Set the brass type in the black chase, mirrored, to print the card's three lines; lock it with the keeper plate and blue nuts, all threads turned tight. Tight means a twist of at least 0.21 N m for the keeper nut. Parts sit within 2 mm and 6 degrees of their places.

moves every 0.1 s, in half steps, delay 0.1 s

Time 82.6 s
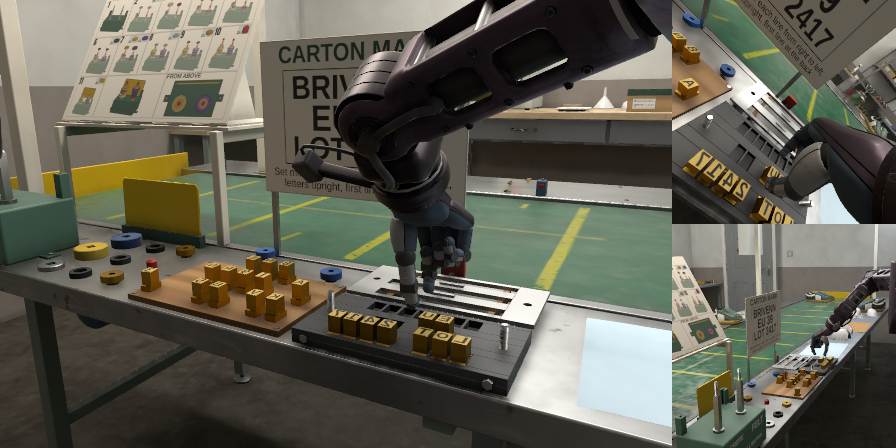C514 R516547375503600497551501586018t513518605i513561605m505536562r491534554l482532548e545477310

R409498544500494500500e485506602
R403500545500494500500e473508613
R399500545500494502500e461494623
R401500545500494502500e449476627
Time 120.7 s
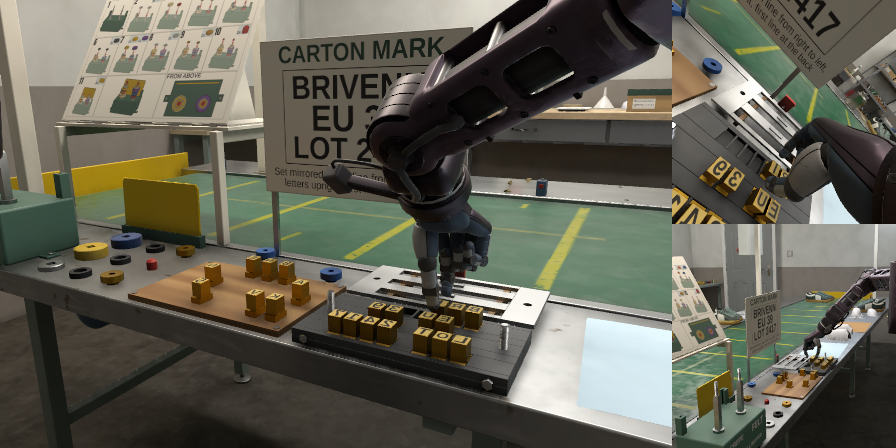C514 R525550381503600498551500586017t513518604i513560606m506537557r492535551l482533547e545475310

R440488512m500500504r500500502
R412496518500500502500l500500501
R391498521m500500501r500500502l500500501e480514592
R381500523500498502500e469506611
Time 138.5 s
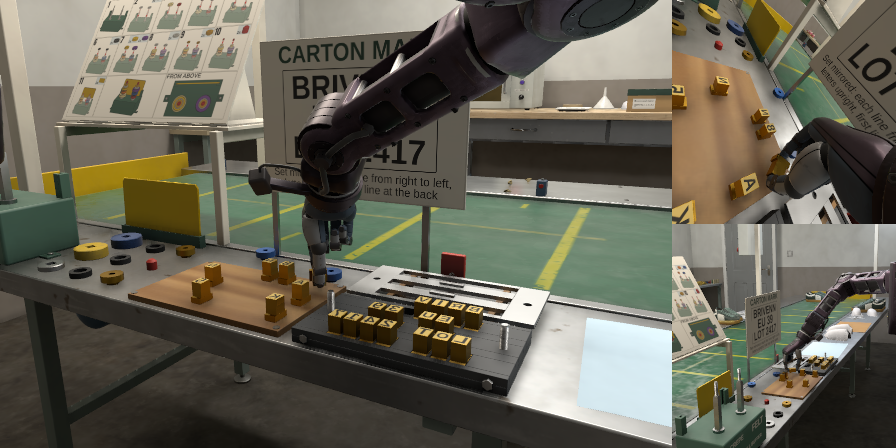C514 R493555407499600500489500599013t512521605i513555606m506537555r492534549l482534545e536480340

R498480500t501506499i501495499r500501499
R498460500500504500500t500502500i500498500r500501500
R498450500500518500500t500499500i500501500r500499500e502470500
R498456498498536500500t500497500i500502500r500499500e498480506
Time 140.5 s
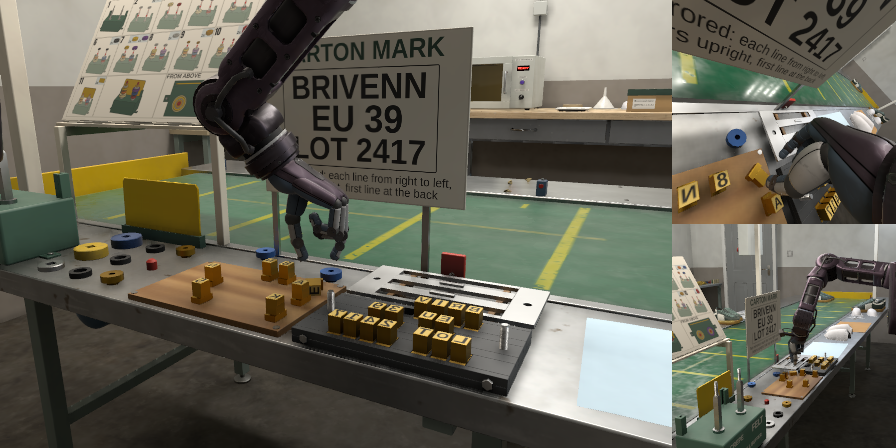C514 R493547405498600500600502509015t513520605i513558606m506537562r491534555l482533550e509460369

hold
R492510496500502498500e484498510
R486518494e474498515
R488514496500502498500e480498511
R494506498
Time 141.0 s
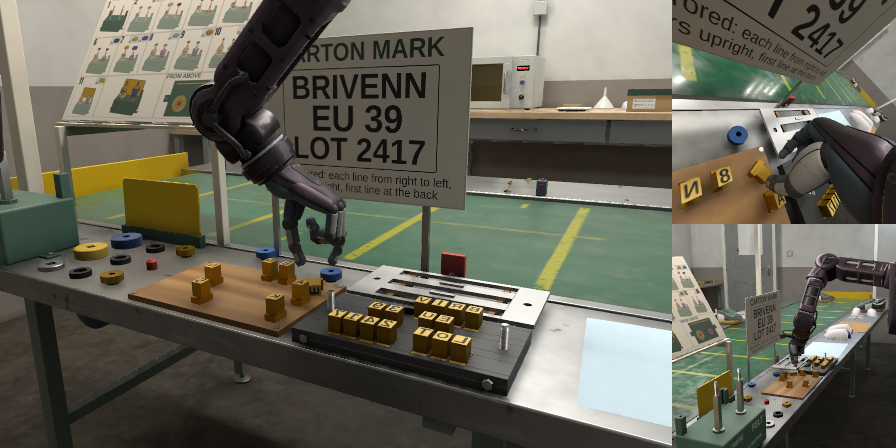C514 R492550405499600500600501508015t513520605i513558606m506537562r491534555l482533550e505460371

hold
hold
hold
R498514498500502500500
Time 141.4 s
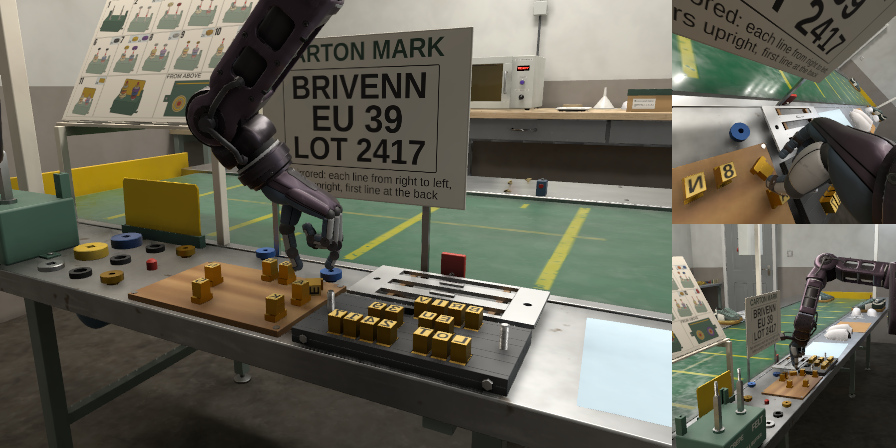C514 R491550405499600500600501508015t513520605i513558606m506537562r491534555l482533550e505460371

R498530498500506502500
R498536498
R498532500
R498520500
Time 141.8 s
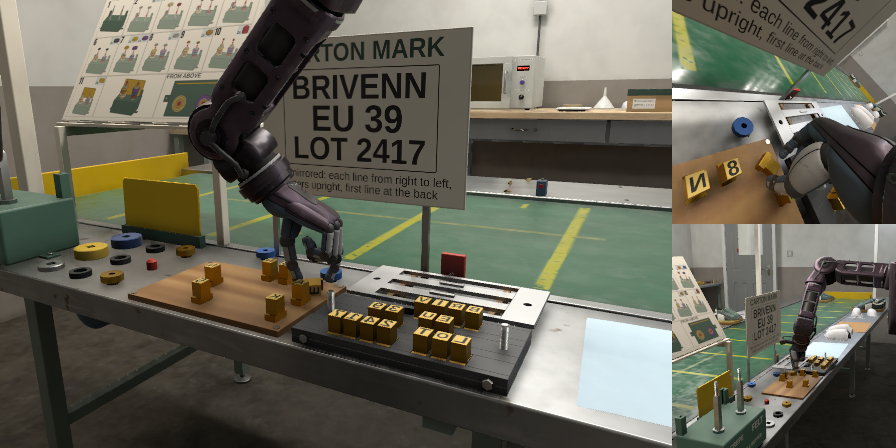C514 R491556405498600500600502505015t513520605i513558606m506537562r491534555l482533550e504465372

hold
hold
Rt500507500i500493500
hold
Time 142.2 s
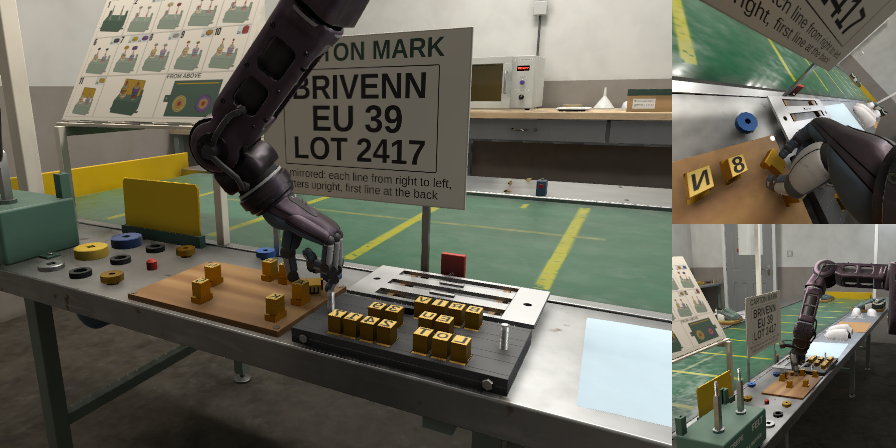C514 R491557405498600500600502505014t513520605i513558606m506537562r491534555l482533550e504466372

Ri500492499
Rt500506499i501492499
Rt500503499i501496499
Rm500500499r500500499
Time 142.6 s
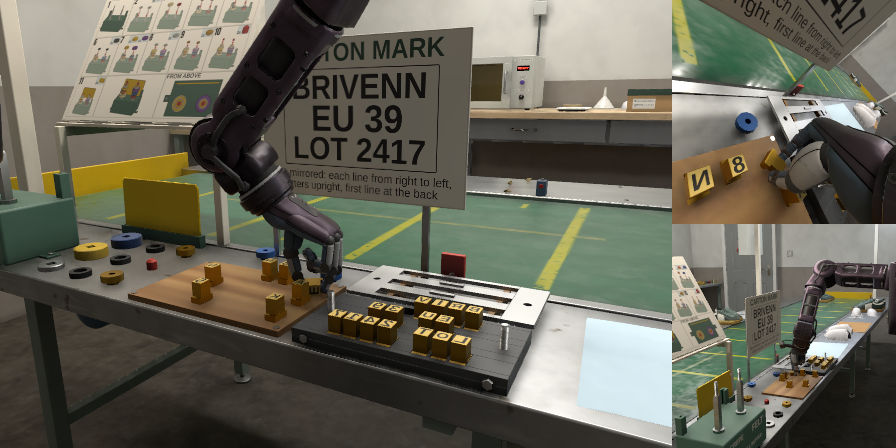C514 R491557405498600500600502505005t513526605i513552606m506537562r491534555l482533550e504466372

R498498498l500500499
R498488498i500497499
R498474500m500500499r500500499
R498456500
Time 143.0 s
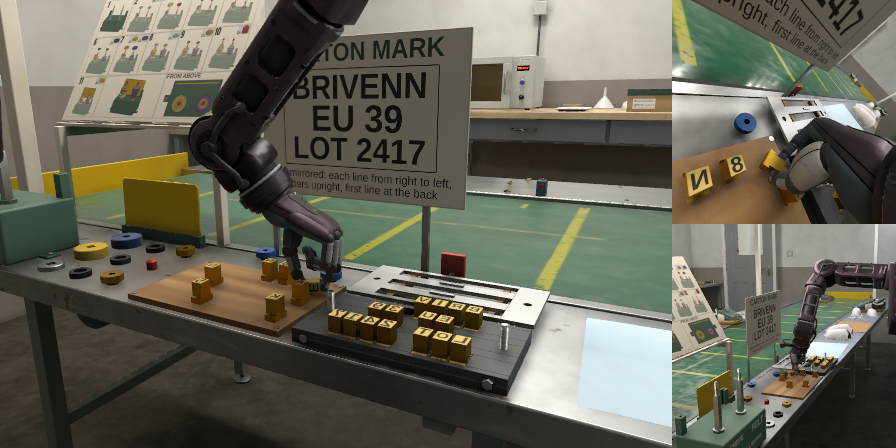C514 R491555405498600500600502505006t513526605i513552606m506537561r491534554l482533549e505464372

R498446498500498500500
R500448500500484498500
R502462502500466498500
R504480504500450498500
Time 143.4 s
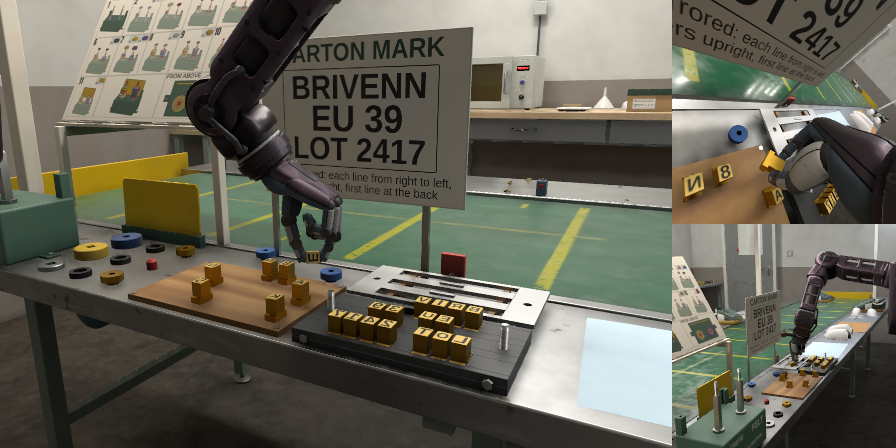C514 R492546405499600500599501516006t513526605i513551606m506537561r491534554l482533549e507456369

R504492504500438500500
R502498502500432500500e541498471
R502500502502432500500e557516461
R504500504502432500500e561518456
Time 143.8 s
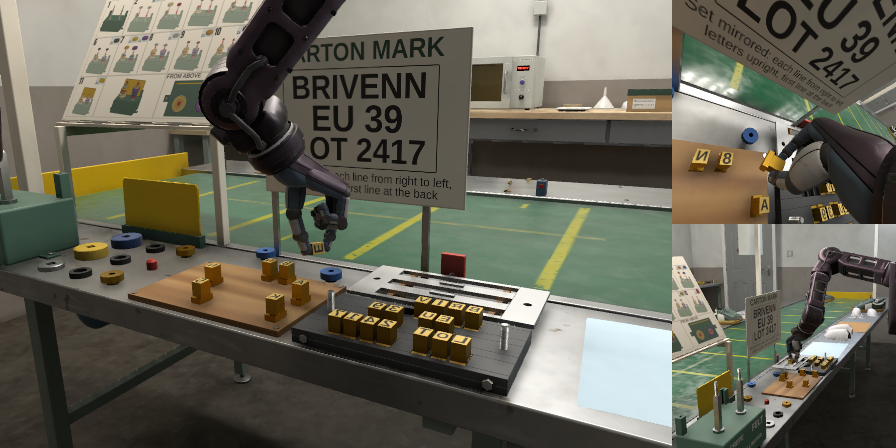C514 R493545406499600500581501558006t513526605i513551606m506537561r491534554l482533549e515455363

R504500504502434498500e561522452
R502498504500446498500e547524459
R500502502500460498500e539526465
R500522500500478500500e527544479
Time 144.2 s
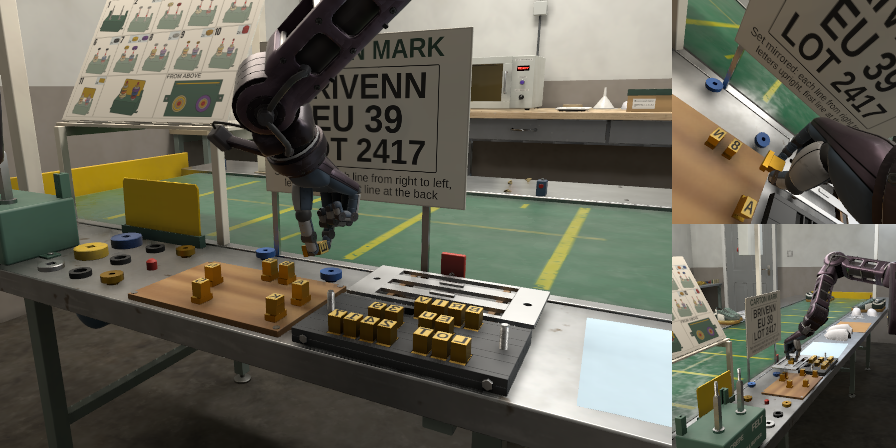C514 R494545406500600499553500585006t513526605i513551606m506537561r491534554l482533549e525460355

R498542500e520556489
R500542500e508548498
R498530500
R498514500
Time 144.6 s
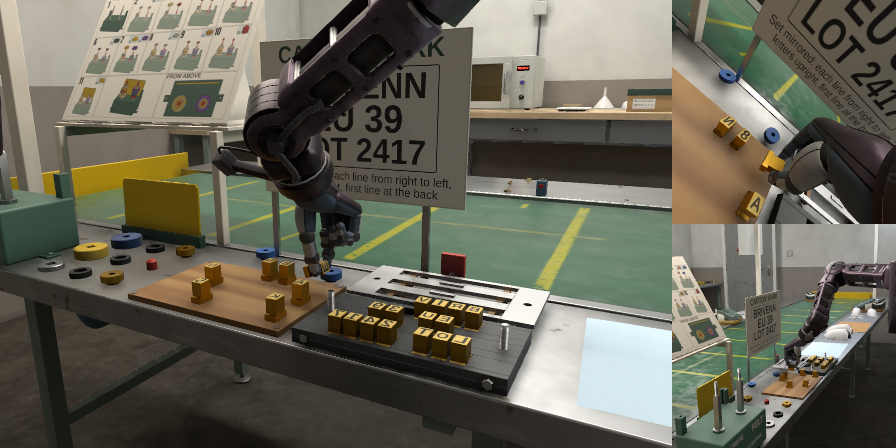C514 R494553407500600500550500587006t513526605i513551606m506537561r491534554l482533549e527469354

hold
R498500500
hold
hold
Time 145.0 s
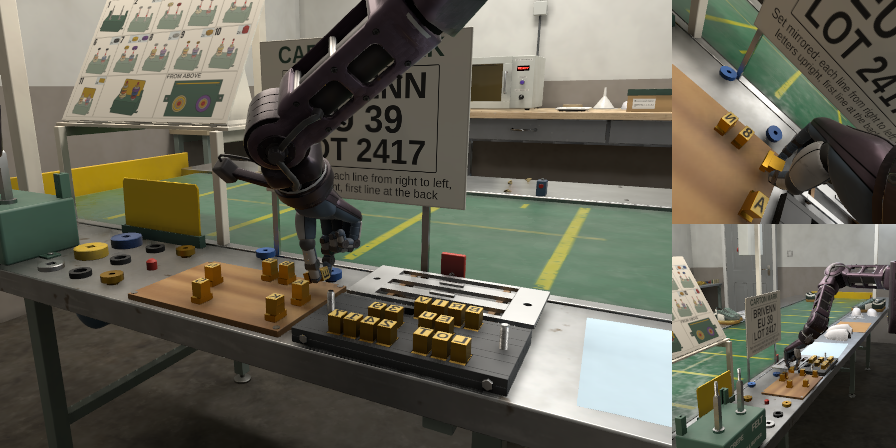C514 R494554407500600500550500587006t513526605i513551606m506537561r491534554l482533549e527469354

R498498498506500510500e521518477
R500498498513498520500t501503499
R504498496515500524500i500498499e539532445
R502498496515500524500
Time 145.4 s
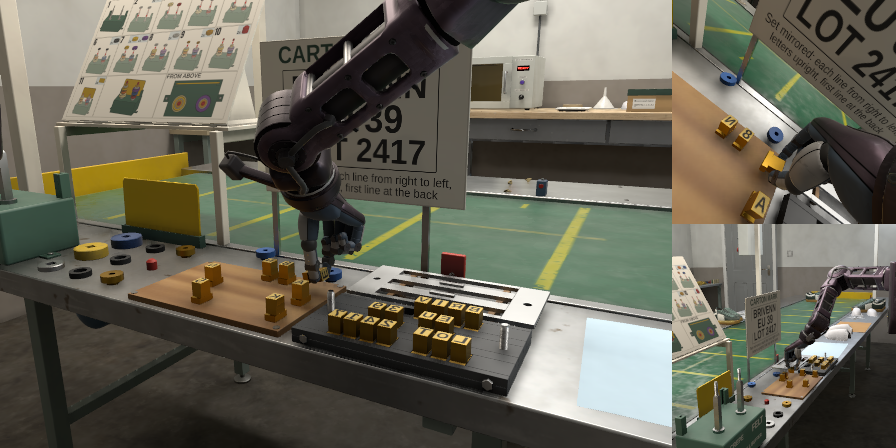C514 R494554407491599505550500587006t513526605i513551606m506537561r491534554l482533549e530472350

R500500498515500526500e531536445
R500498498515500524500e527538445
R500498498510500516500
hold
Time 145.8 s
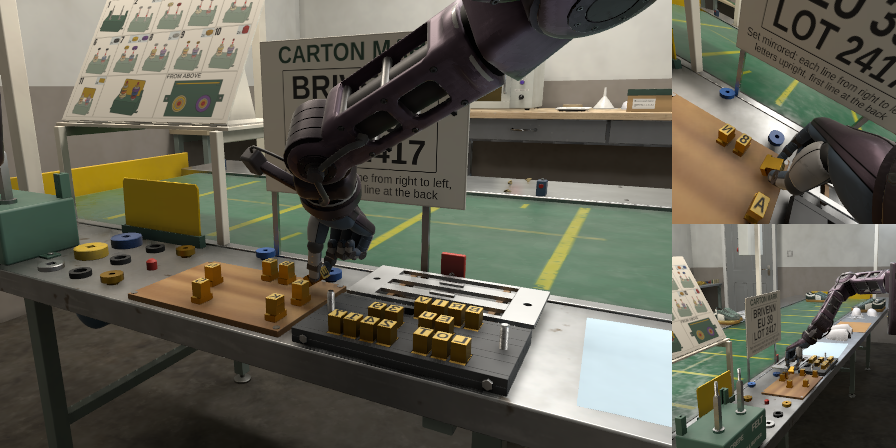C514 R494553406473595515550500587006t513526604i513552605m506537561r491534554l482533549e537480338

hold
R498500500
hold
R500498500
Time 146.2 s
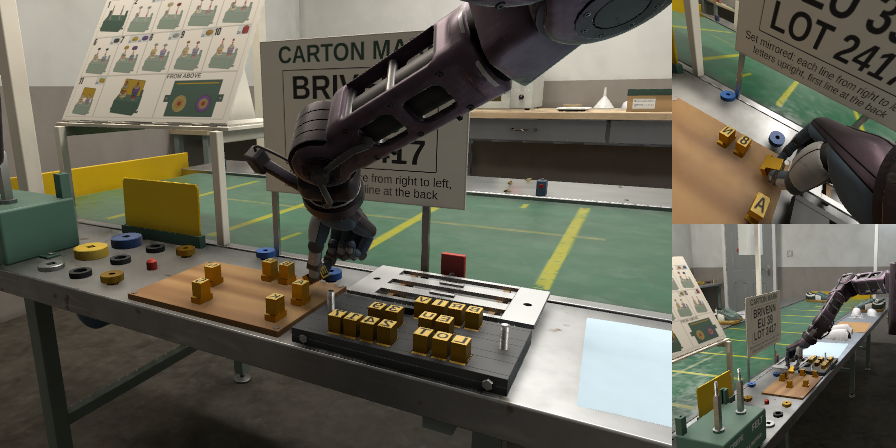C514 R494553406473595515550500587006t513526604i513552605m506537561r491534554l482533549e537480337

R498498500
hold
hold
R496500500492500486500
R494500502483500472500
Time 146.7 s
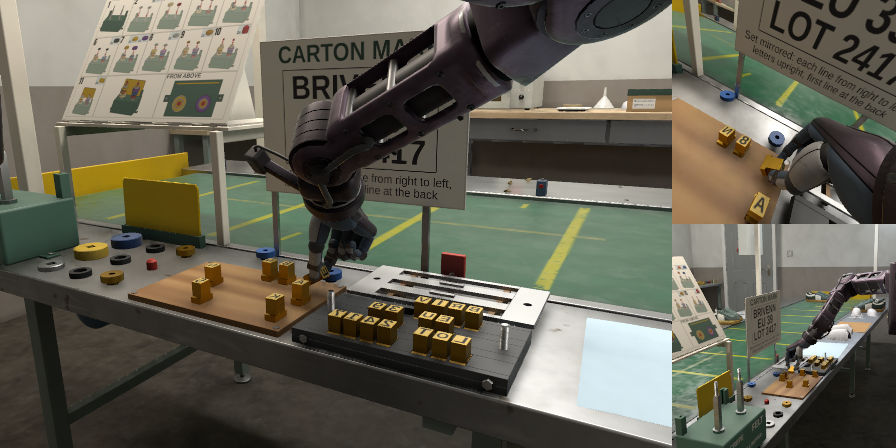C514 R494554406476596514550500587006t513526604i513552605m506537561r491534554l482533549e536480339

R492498504479500463500
R492498504479500461500
R494498502479500463500
R494498502479500463500
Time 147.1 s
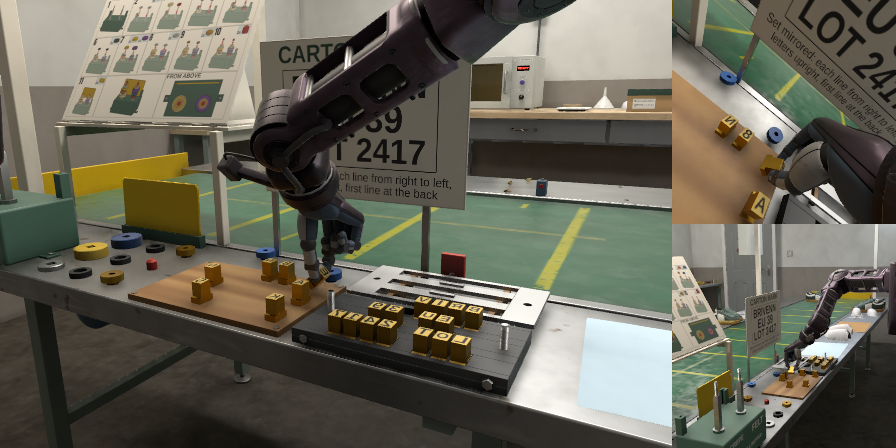C514 R494554407498600501550500587006t513526604i513552605m506537561r491534554l482533549e531476349

R494498502479500463500e448478561
R492500502479500463500
R492500502479500463500e432476560
R494500502481500465500e433480554
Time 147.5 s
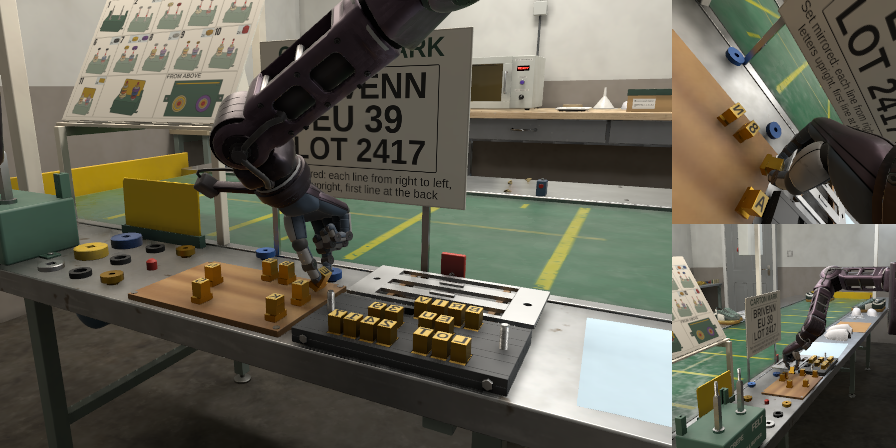C514 R494554407526595485550500587006t513526604i513552605m506537561r491534554l482533549e517471364

R496502502489500478500
R496506502
R492504502
R488502504t499503500
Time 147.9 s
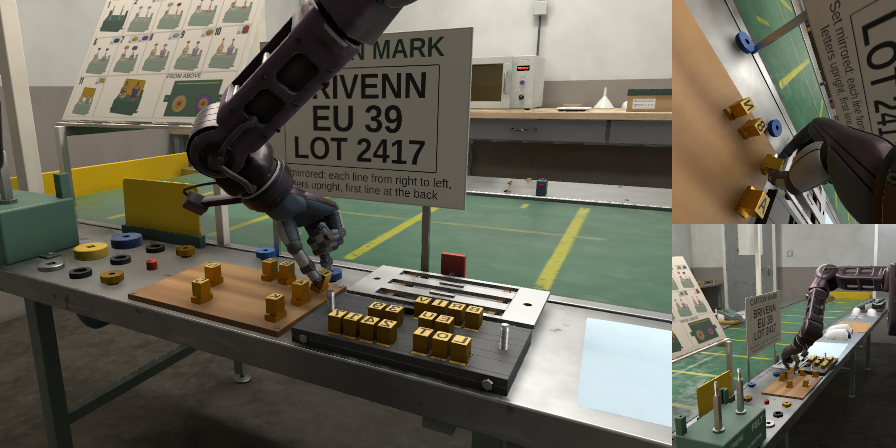C514 R493554407536591480550500587006t513526604i513552605m506537561r491534554l482533549e511470368

R490502504
hold
hold
hold
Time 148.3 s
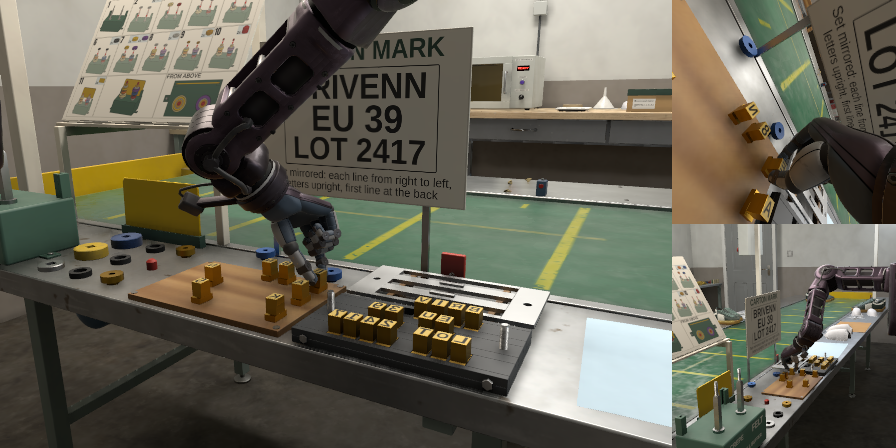C514 R492555408535591480550500587006t512526605i513552605m506537561r491534554l482533549e510471369

R498498500t500501500i500499500e494492504
Rt500499500i500499500e488484508
R498496500t500498500i500502500
R498494498t500496500i500504500e492484504
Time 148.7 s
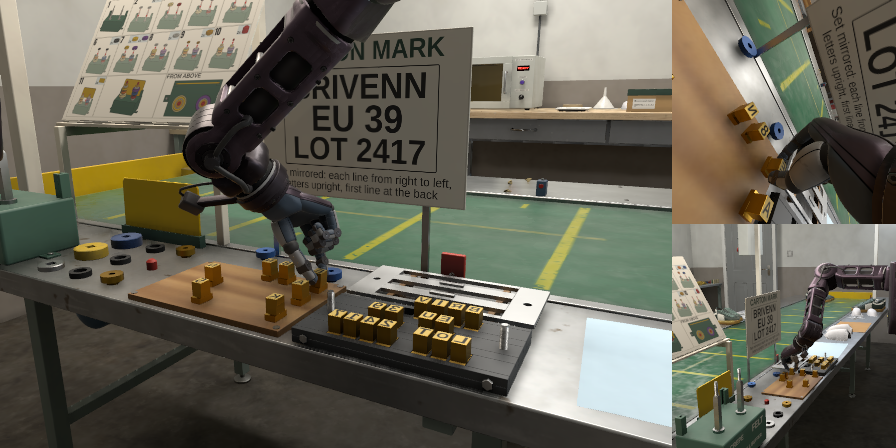C514 R492554408536591480549500587007t512525605i513552606m506537561r491534554l482533549e509469369

R498486498t500491500i500509500
R498476500t500493499i500507500m500500501r500500501l500500501
R498468500t500496499
R500468500502500504500
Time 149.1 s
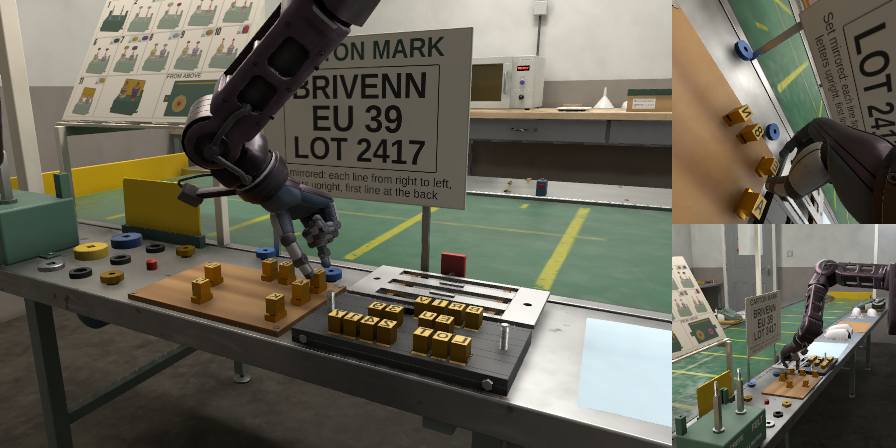C514 R492550408535591480549500587018t512518605i513560605m506537561r491534554l482533549e509464369

R502478498511500520500m500500501r500500501
R504490496521502539500
R506506494527502549500
R506516494529500549500e580540428
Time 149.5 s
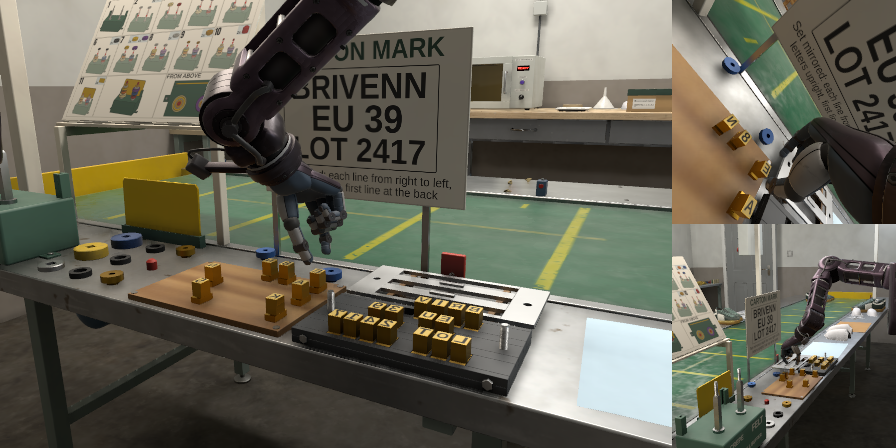C514 R492548408514599492550500587018t512518604i513560605m506537562r491534555l482533550e520464361

R504512496519500531500e557534445
R500504498508500512500e521516479
hold
hold
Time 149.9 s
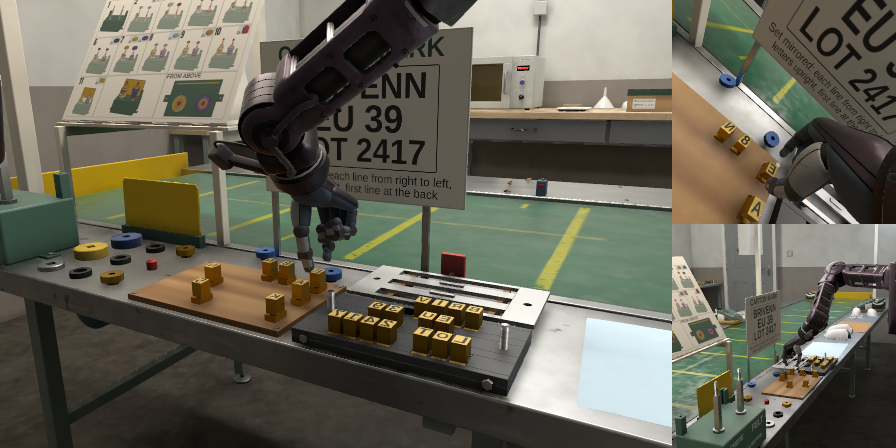C514 R492550408500600500550500587018t512518604i513560605m506537562r491534555l482533550e526468354

hold
hold
hold
hold
hold
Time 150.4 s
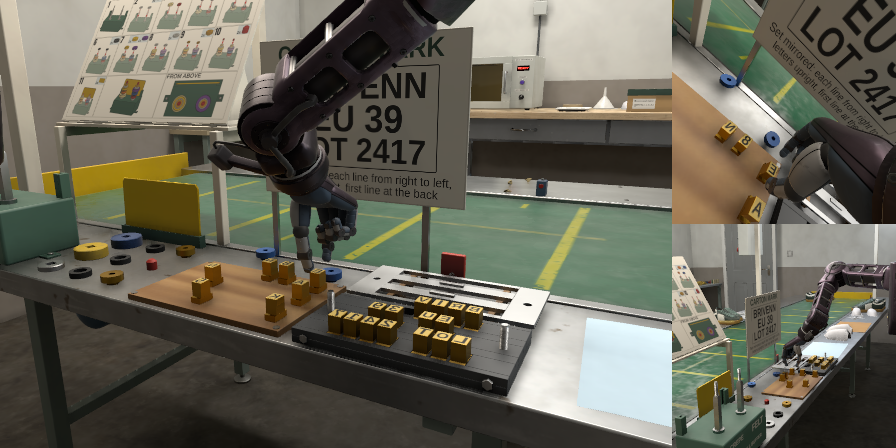C514 R493550408500600500550500587018t512518604i513560605m506537562r491534555l482533550e526468354

R498518498500498500500t500505500i499495500l501500500
R498534496500496500500
R498530496i500495500
Rt500504500i501494500
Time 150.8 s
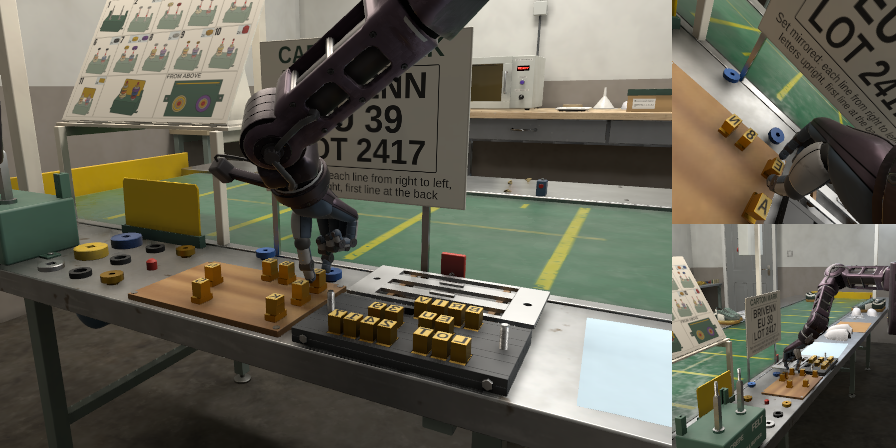C514 R493555407500600500549500587012t512522604i512556605m506537562r491534555l482533550e527471354

Rt500503500i501494500
Rt500503500i500494500
Rt500503500i500494500
Rt501500500i500498499
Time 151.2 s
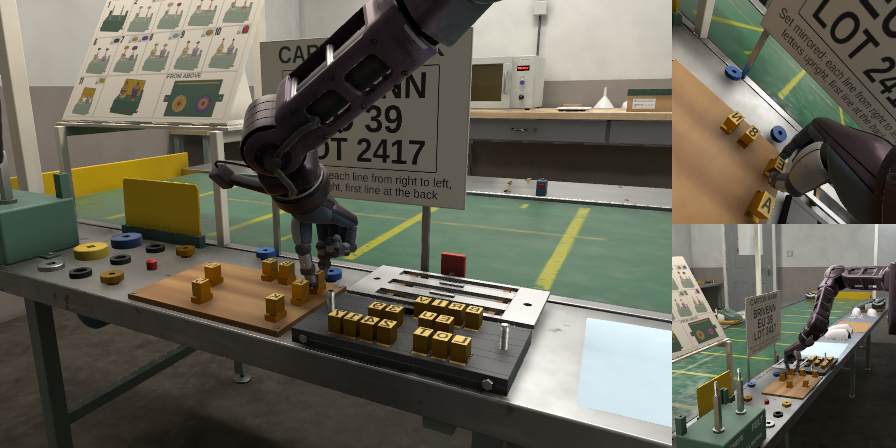C514 R493555407500600500549500587007t512524604i513551606m506537562r491534555l482533550e527471354

Rt501505499i501494498m500500499r500500499l500500499
Rt500507498i501493497m500500497r500500497l500500498
Rt500508498
R498496500m500500497l501500498
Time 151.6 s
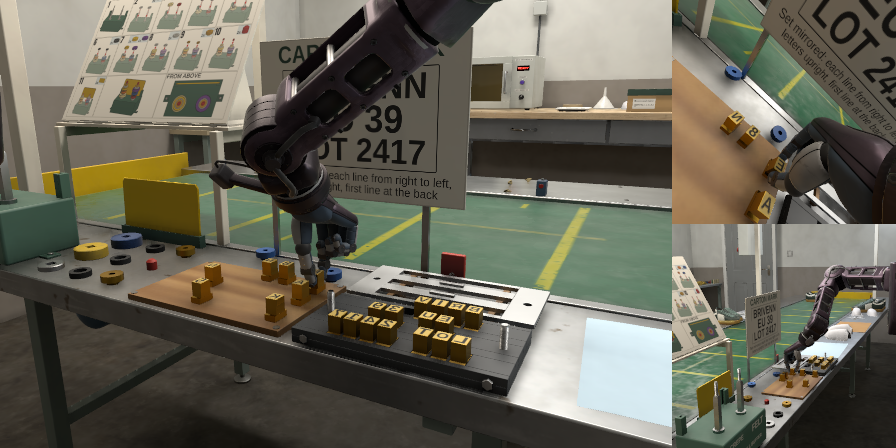C514 R493555407500600500549500587006t513525604i513550605m506537560r491534553l482533548e527471354

R498486500m500500497r500500498l501501498
R498472500r500500498
R496456500
R500450498m500500498r500501498l500500498
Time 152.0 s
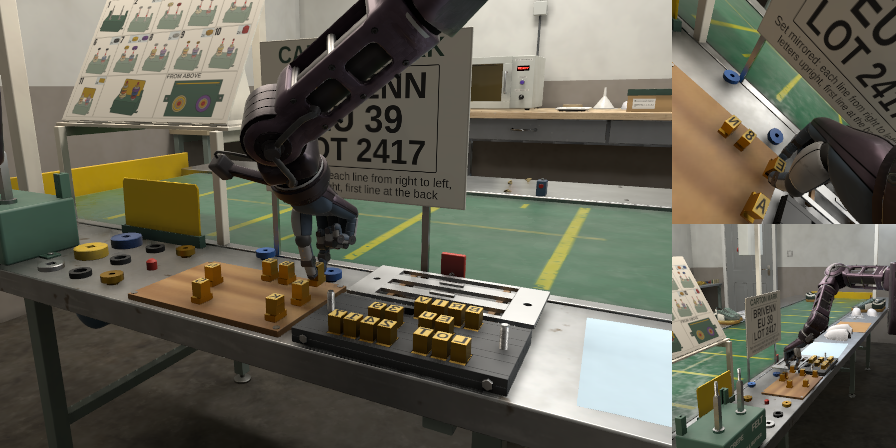C514 R493551407500600500549500587006t512525604i513550605m506537557r492534551l483533546e527470354

R514460484494500496500
R535476469490500492500
R553490451484500488500
R564496442480502485500e529484455
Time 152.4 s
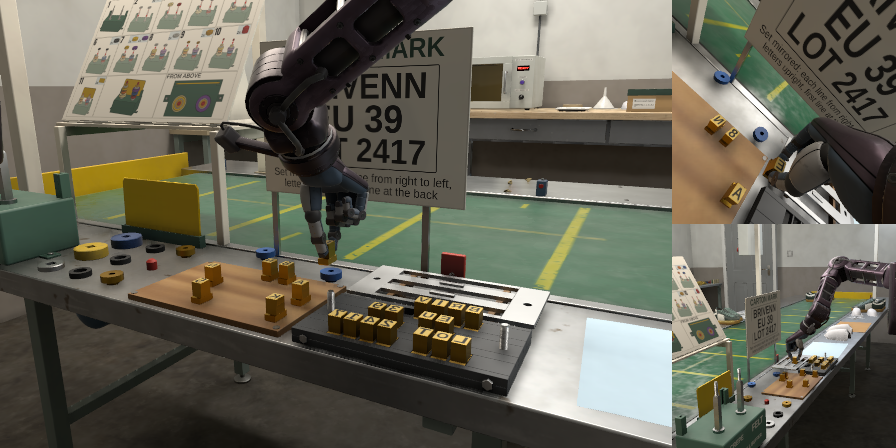C514 R498545403504600496549502587006t512525604i513550605m506537556r492534550l482533545e529463350

R570498436478502485500e529494451
R568502438478502485500e527494453
R555510449482500488500
R541516463486500490500
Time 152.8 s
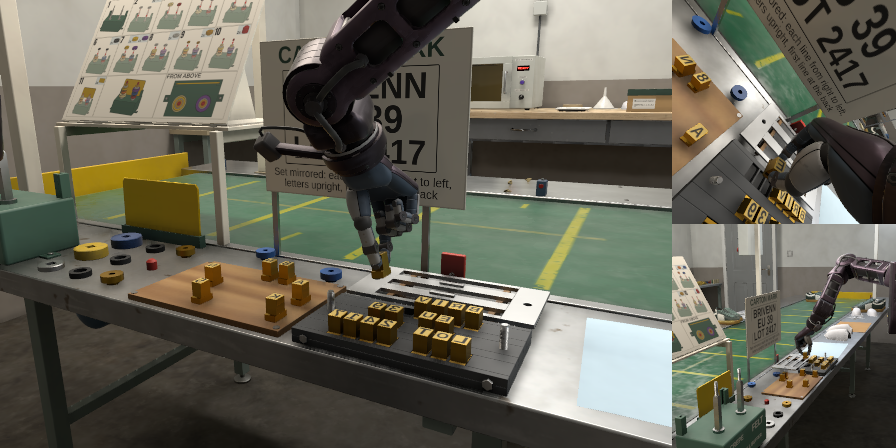C514 R513545389514597480550510586006t512525604i513550605m506537556r492534550l482533545e536460339

R521512479
R506504492
hold
hold
hold
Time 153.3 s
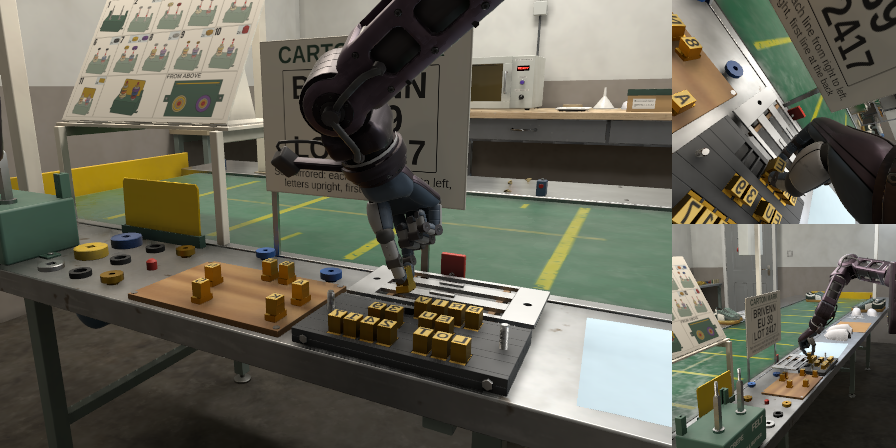C514 R517547386516596477550512586006t512525604i513550605m506537556r492534550l482533545e537461338

hold
R496498502
hold
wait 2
R500516500500502500500
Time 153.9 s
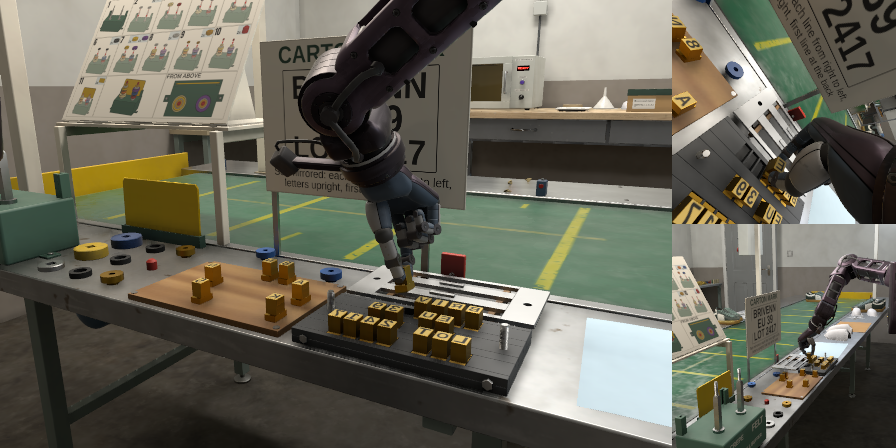C514 R516547386516596477550512585006t512525604i513550605m506537556r492534550l482533545e537461338

R502530500500504500500
R502530500
R500518500
R496510504
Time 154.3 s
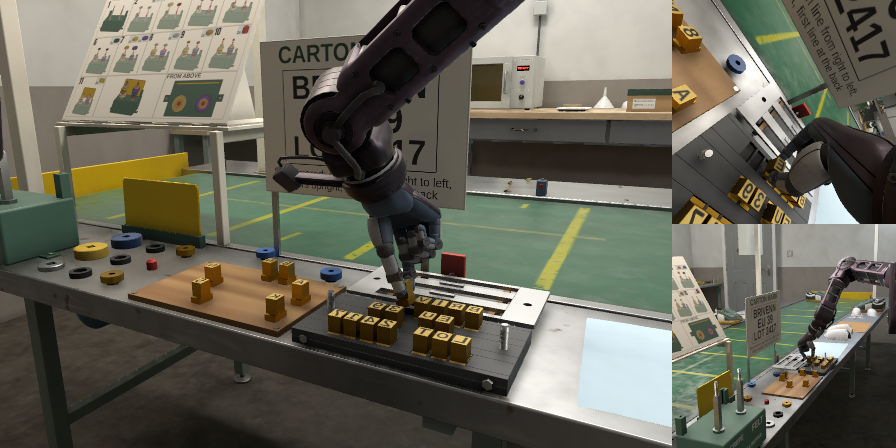C514 R517551386516596477552512585006t512525604i513550605m506537556r492534550l482533545e536464339

R496504506502500500500
R498502500514500508500e521524461
R502504492526500519500e538546419
R506510486533500523500
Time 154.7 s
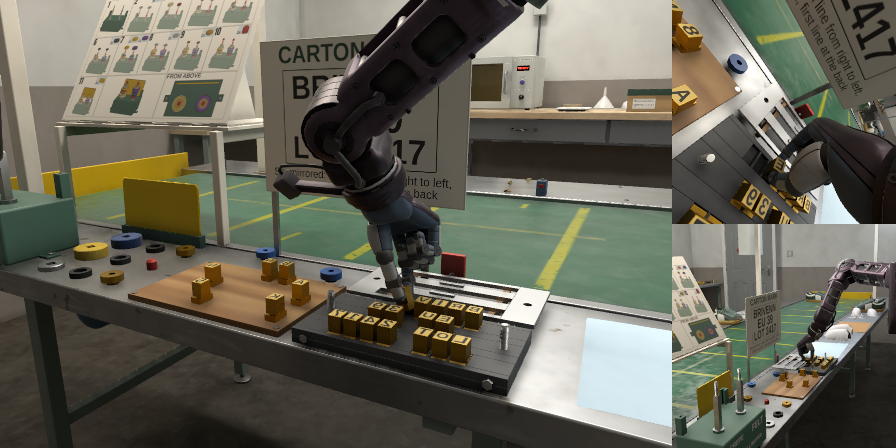C514 R517553387514597480552510585006t512525604i513549605m506537556r492534550l482533545e537467338

R508510486531500521500e529556403
R502506492520500513500e516544432
R500502496508500506500
hold
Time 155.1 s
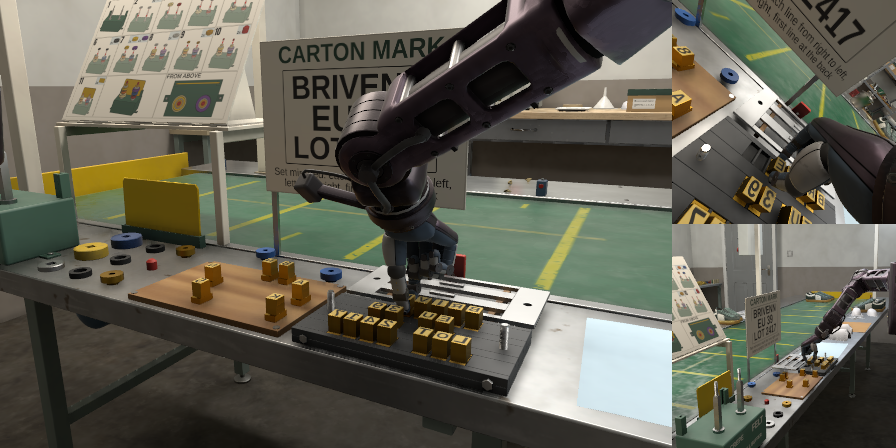C514 R518555385500600499551500586006t512525604i513550605m506537556r492534550l482533545e544478319

hold
hold
R498498500t501504499i501497499
Rt500499500i500499500
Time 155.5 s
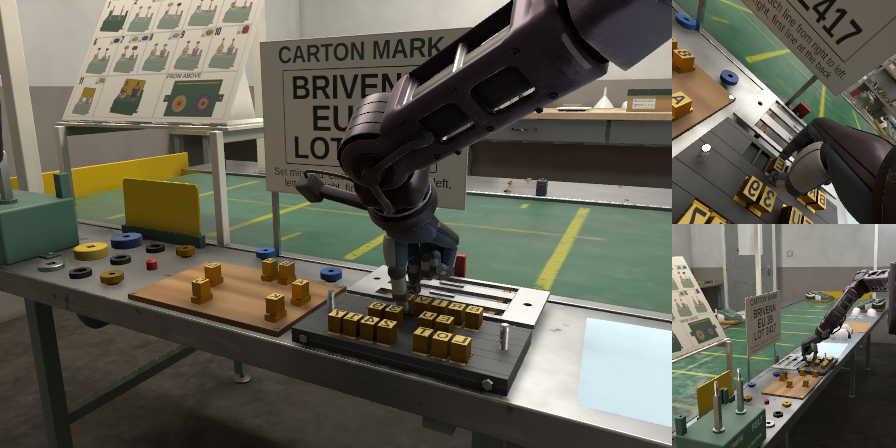C514 R518555385499600500551501586006t512525604i513550605m506537556r492534550l482533545e544478319

R498496500t500498500i500502500
R498494500t500496500i500504500
R498486500t500493500i499510500m500500502r500500501l500500501
R498476500t500494500r500499502l500500503
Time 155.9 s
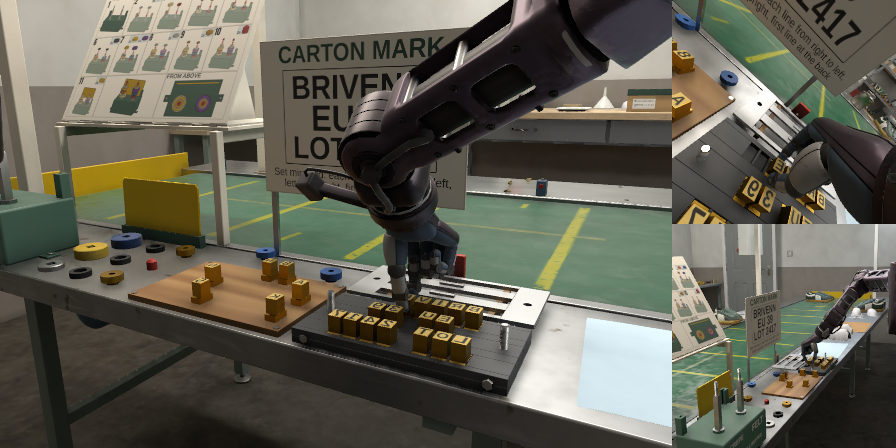C514 R518554385499600500551501586010t512522604i513552605m506537556r492534550l482533545e544477319

R498470500t500497500r500498503
R496468502i500502500m499500505l500500503
R480476515r500500502l501499502
R461486531m500500502l500499502
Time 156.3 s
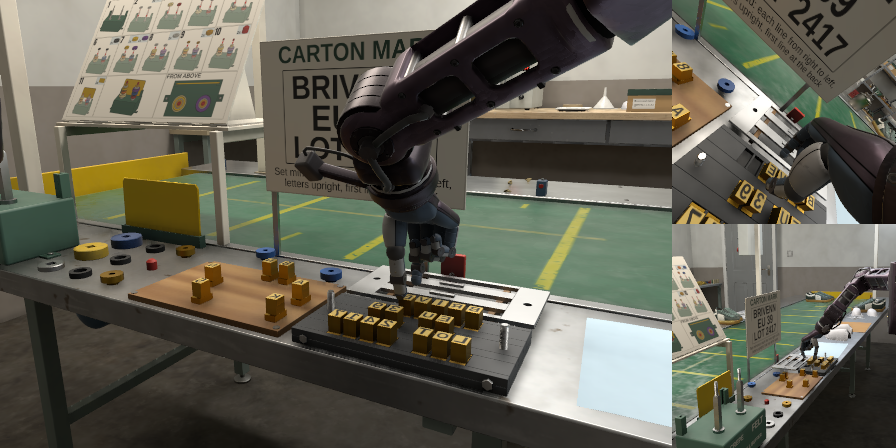C514 R517548386499600500551500586018t512518604i512560605m505537560r492533553l482533548e544474319

R439496548m500500502r500500501l500500501
R426498560m500500501r500500501l500500501
R418498564r500500501
R418500564e453504597
